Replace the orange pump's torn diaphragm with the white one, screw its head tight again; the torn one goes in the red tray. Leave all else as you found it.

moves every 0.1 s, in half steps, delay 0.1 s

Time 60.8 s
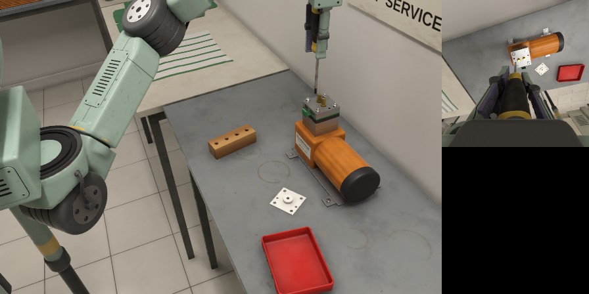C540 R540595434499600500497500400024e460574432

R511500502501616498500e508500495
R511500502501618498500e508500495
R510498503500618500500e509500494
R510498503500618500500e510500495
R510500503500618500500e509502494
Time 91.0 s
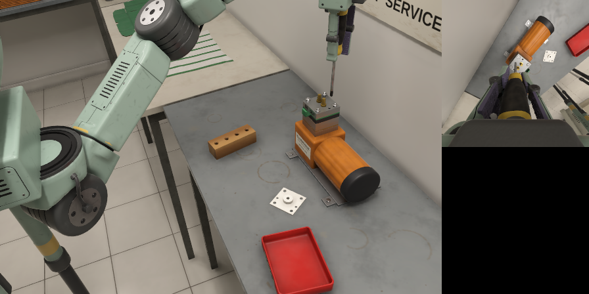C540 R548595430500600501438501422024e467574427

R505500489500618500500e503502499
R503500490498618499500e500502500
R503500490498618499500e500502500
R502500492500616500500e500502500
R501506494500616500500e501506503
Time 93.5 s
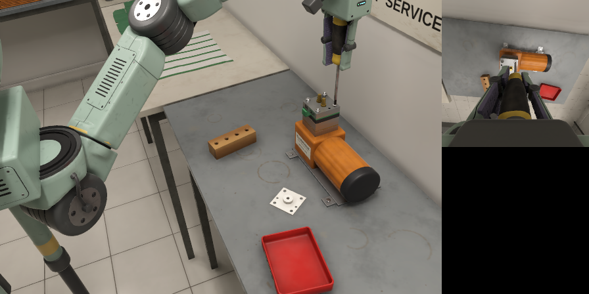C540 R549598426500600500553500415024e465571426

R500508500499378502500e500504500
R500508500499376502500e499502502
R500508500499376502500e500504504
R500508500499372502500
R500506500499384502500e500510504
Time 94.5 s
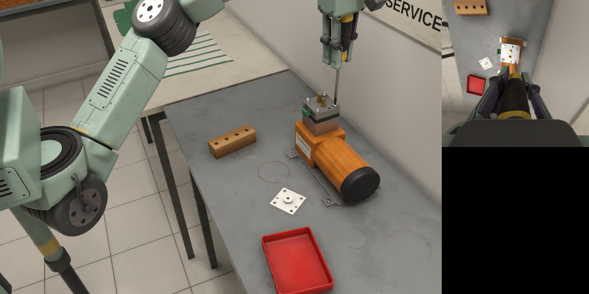C540 R549596426500600499592500539024e466572426

R500502500500622500500
R500498500500622500500e506508501
R500498500500624500500
R500500500500622500500e504504500
R501502498500622500500e500502500
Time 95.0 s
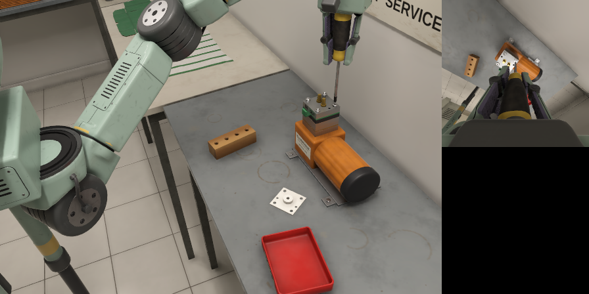C540 R549596426499600499577500436024e468575427

R501498498500624500500e499498497
R501498498500620500500e501500498
R500500500500620500500e500500500
R500500500500624500500e499504502
R500500500500622500500e499502502
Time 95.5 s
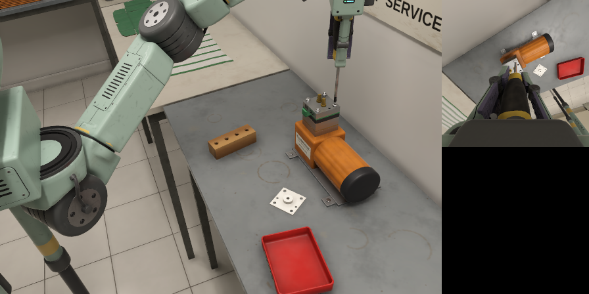C540 R549596426499600500475500403024e469575427

R500500500500624500500e499500502
R500500500500620500500e496500502
R500498500498622499500e498502503
R500498500498622499500e499502502
R498500499500624500500e499502502
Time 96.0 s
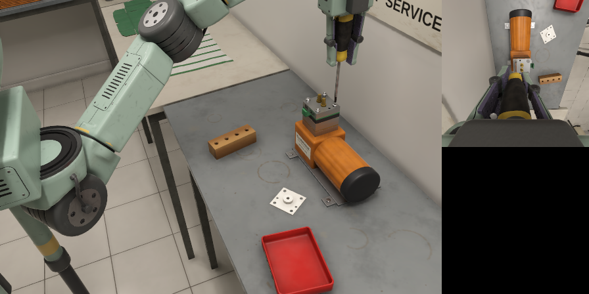C540 R549596426500600500402500479024e468576428

R498500499500622500500e499500502
R500500500500614500500e499500502
R499500502500574500500
R499500502500528500500
R500500500
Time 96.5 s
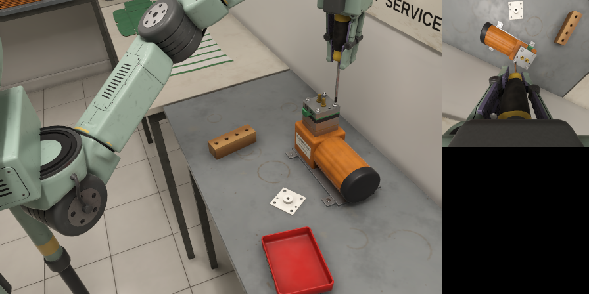C540 R549596426501600500428500570024e468576428

hold
R500502500500502500500
R500510500500512500500
R500518500500518500500
R500514500500492500500
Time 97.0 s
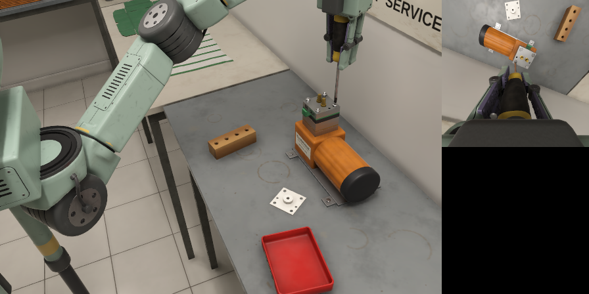C540 R549597426501600500433500574024e468577429

R500510500499454502500e496496500
R503508499499416502500e496490495
R503508499499390502500e496490495
R503508499499378502500e496490495
R502508501500376500500e493488496
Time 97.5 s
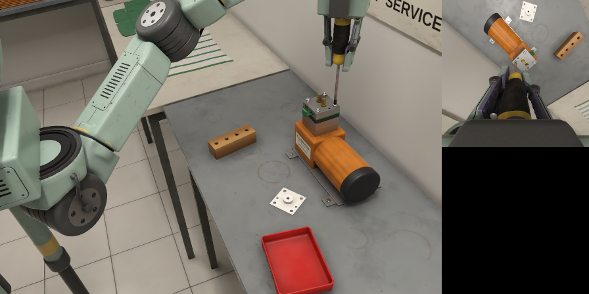C540 R549598426501600500406501533024e467576429

R500508500500374500500e492488498
R502508501500378500500e493488496
R502508501499378502500e497486493
R502508501499378502500e497488493
R502508501499374502500e498494496
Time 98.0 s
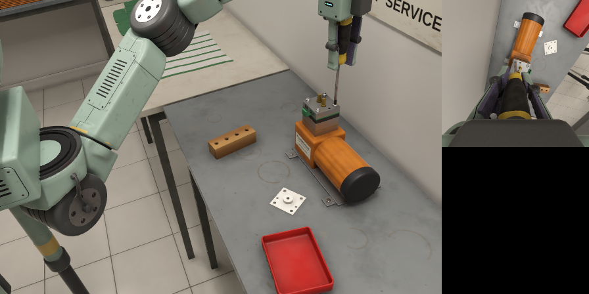C540 R549598426500600500428501430024e465572427

R502508501500376500500e502502501
R500508500500378500500
R500508500500374500500
R502508501499376502500
R502508501499376502500
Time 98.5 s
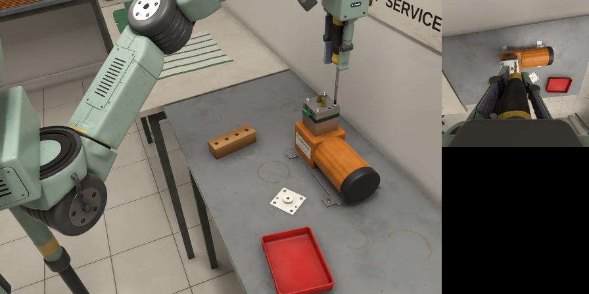C540 R549598426500600501532500405024e465570426

R500508500499376502500e503510507
R500508500500376500500e500508507
R500508500500376500500e500506504
R500508500499376502500e501506503
R500508500499374502500e499500502
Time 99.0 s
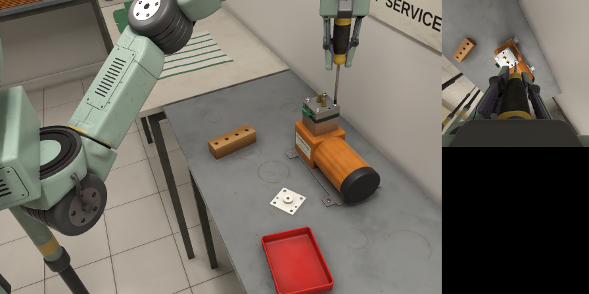C540 R549598426500600500599500487024e465570426

R500506500499388502500e501506503
R500498500
R500488500499502502500
R500486500500562500500
R500492500500602500500
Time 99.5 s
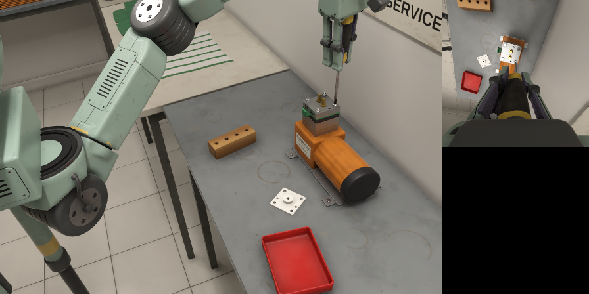C540 R549597426499600499585501553024e466571426

R502500501500618500500e509514505
R500500500500620500500
R500498500500620500500e505510503
R500500500500624500500
R500500500499620502500e503504499
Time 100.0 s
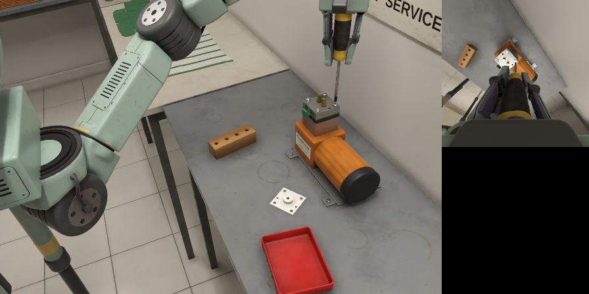C540 R549596426500600500589500454024e468575427

R501500498499624502500e502502497
R501498498500622500500e499498497
R501500498500620500500e498500499
R500500500500624500500e497500501
R500500500500624500500e499502502
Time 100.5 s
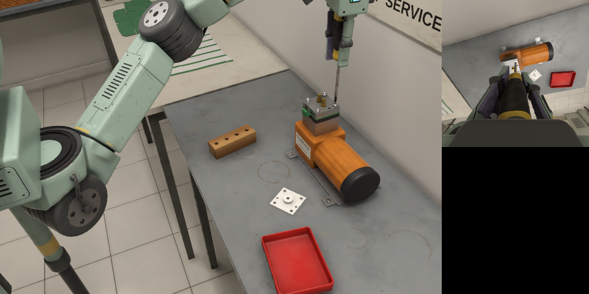C540 R549596426499600500499500400024e469575427

R500500500500620500500e498502503
R500498500500622500500e499500502
R498498499500624500500e497500501
R498500499500624500500e497500501
R500500500500620500500e499500502
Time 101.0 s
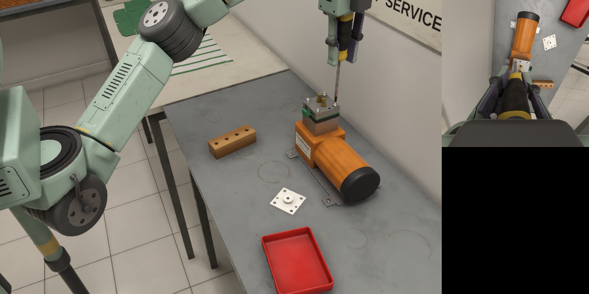C540 R549596426500600501409500459024e468576427

R500500500499622502500e497502501
R500500500499624502500e500502500
R500502500500616500500e499502502
R500510500500588500500
R499518502500546500500
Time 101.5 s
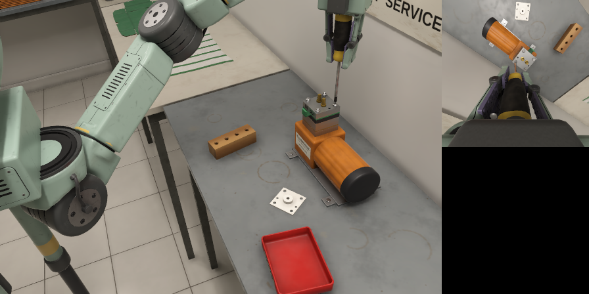C540 R549596426500600500422500563024e468576428

R499514502498496499500
R500508500498452499500e493494503
R503508499499414502500e496488495
R503508499499390502500e496488495
R503508499499380502500e496490495
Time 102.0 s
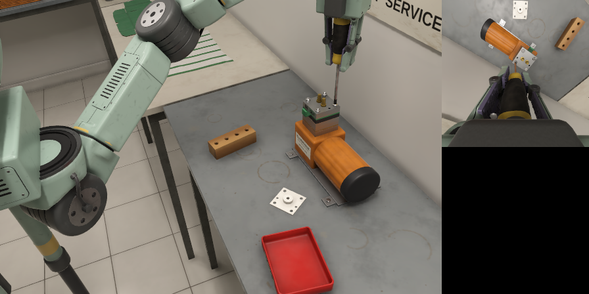C540 R549598426501600500414501552024e467576429

R502508501500376500500e495490497
R503508499500376500500e493488496
R502508501500374500500e494488494
R502508501499374502500e495486492
R502508501499374502500e492488493
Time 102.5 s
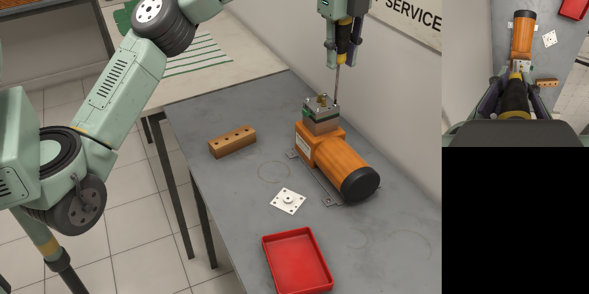C540 R549598426501600501415501448024e466572427

R500508500500376500500e499498502
R500508500500376500500
R502508501499376502500
R502508501499374502500e504506500
R500508500499376502500e502502501
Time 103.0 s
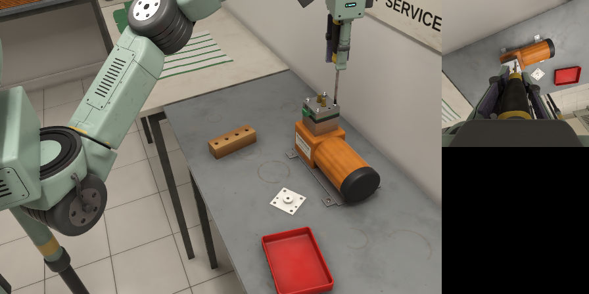C540 R549598426500600500511500401024e465570426

R500508500500376500500e499500502
R500508500500378500500e502502504
R502508501499374502500e502502501
R502508501499376502500e501506503
R500508500500372500500e500504504
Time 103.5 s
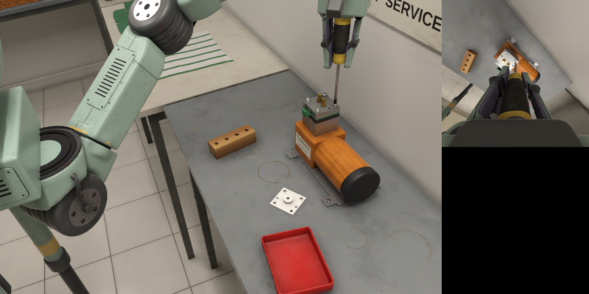C540 R549598426500600500594500465024e465570426

R500508500500374500500
R500508500499384502500e500506504
R500508500499424502500e504508505
hold
hold
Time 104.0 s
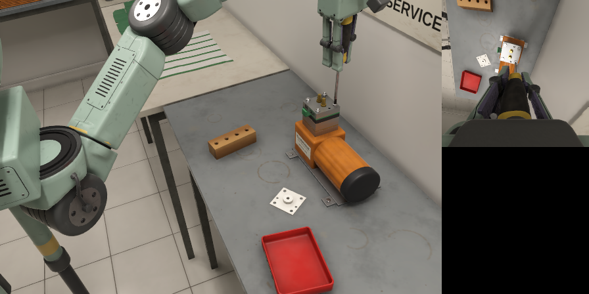C540 R549598426500600500581500559024e465571426

hold
R502498501499510502500
R502488501499530502500
R500486500500568500500
R498492499500600500500e506508501
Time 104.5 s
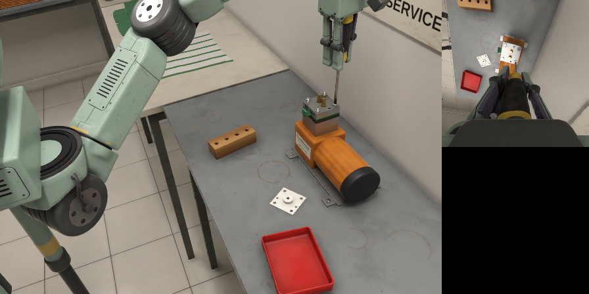C540 R549597427500600499585501553024e466571426

R500500500500618500500e505510503
R502500501500622500500
R501500498500622500500
R501500498500622500500e506508501
R500500500499624502500e504502498
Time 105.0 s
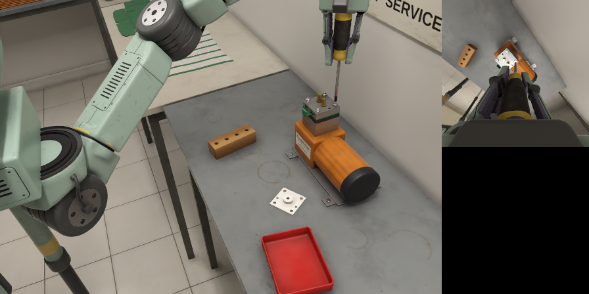C540 R549596426500600500589500455024e468575427

R500498500500622500500e501498498
R501500498500620500500e497502501
R500500500500620500500e499500502
R500500500500622500500e500500500
R500500500500622500500e500500500
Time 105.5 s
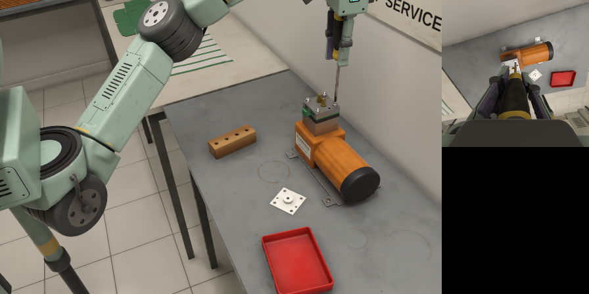C540 R549596426499600500498500400024e468575427

R500498500500620500500e500500500
R499498497500624500500e499500502
R498500499500624500500e499502502
R500500500500622500500e499502502
R500500500500620500500e499500502
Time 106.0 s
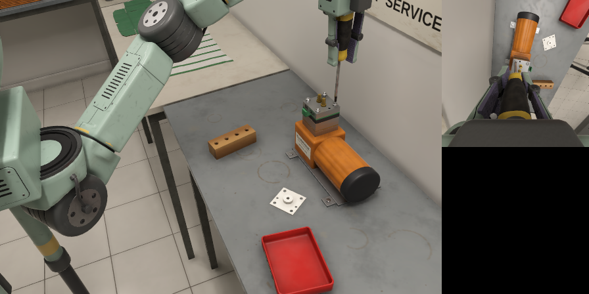C540 R549596426500600501409500459024e468575427

R500500500500624500500e499500502
R499500502500622500500e499502502
R499500502500614500500e499502502
R500510500500586500500
R500518500500546500500
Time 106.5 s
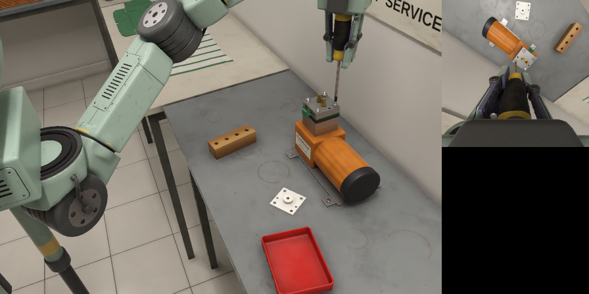C540 R549596426501600500422500563024e468576428

R500514500499496502500
R500508500500454500500e495494501
R500508500500416500500e491488499
R502508501500388500500e494488499
R502508501499378502500e498490496
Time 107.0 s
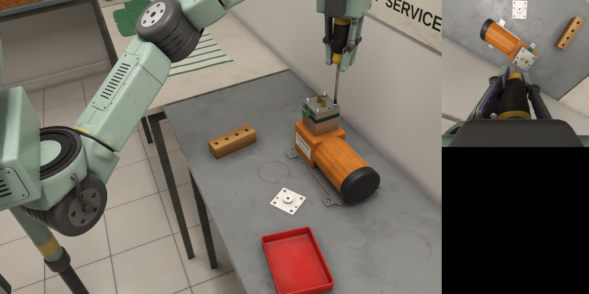C540 R549598426501600501415501553024e467576429

R503508499499376502500e497488493
R502508501500376500500e494488494
R502508501500374500500e494488494
R502508501499374502500e494488494
R502508501499374502500e495486492
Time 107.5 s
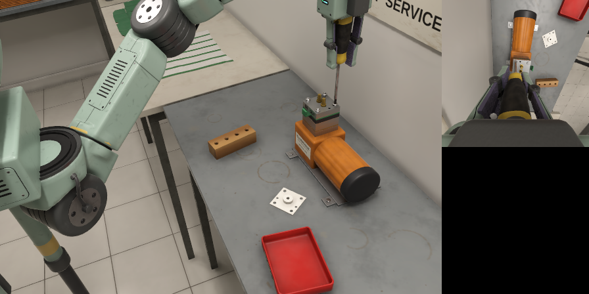C540 R549598426501600500415501447024e466572427

R501508498502374501500e501498498
R500508500502374501500
R502508501499376502500
R501508503497374501500
R500508500500374500500
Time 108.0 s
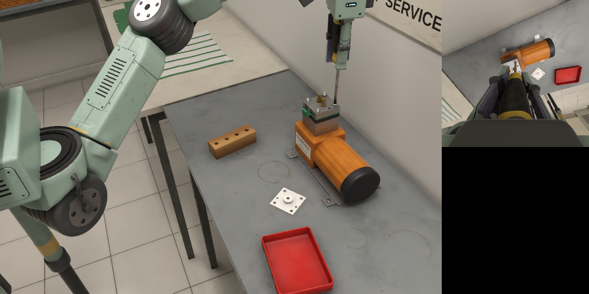C540 R549598426500600500510500400024e465571426

R500508500500374500500e500502504
R500508500499374502500e504510505
R502508501499376502500e502504501
R500508500499376502500e502504504
R500508500499374502500e500504504
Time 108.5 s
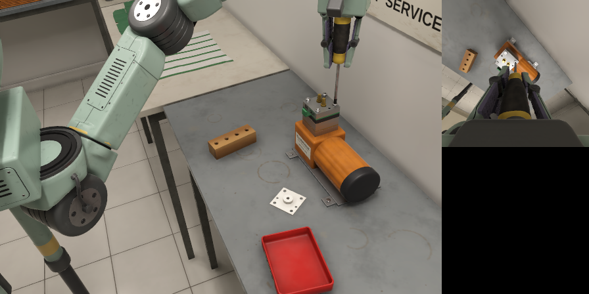C540 R549598426500600500594500466024e465570426

R500508500500376500500
R500506500499386502500e501506503
R500498500
R500488500499500502500
R500486500500560500500
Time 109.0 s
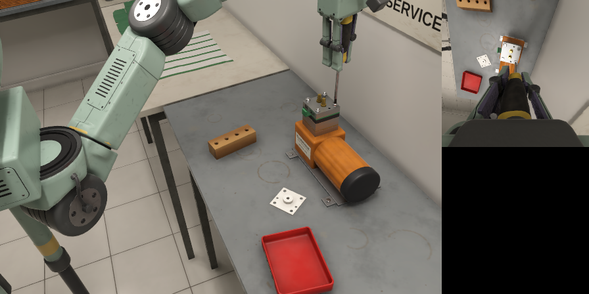C540 R549597426500600499583500556024e465571426

R501492498500600500500
R502500501500616500500e507512504
R500500500500620500500
R500498500500620500500
R501500498500624500500e506510501
